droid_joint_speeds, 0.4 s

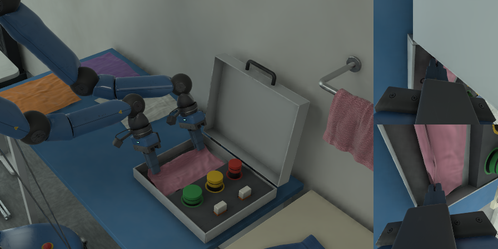R joints -45 37 52 -27 -86 -6, 561 123 38, 36 -28 -89, 70 -55 46, 3. L joints 13 30 65 21 -78 38, 678 271 38, 35 -28 -89, 71 -55 45, 3. Torso joints 661. Base. Camera 939 -1088 1198, -17 77 -61, 98 22 0

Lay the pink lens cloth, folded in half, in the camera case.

[0.00, 0.00, -0.01, 0.00, 0.01, 0.00, 0.81, 0.00, 0.00, 0.00, 0.00, 0.00, 0.00, 0.81, 0.000, 0.000, 0.000, 0.000]
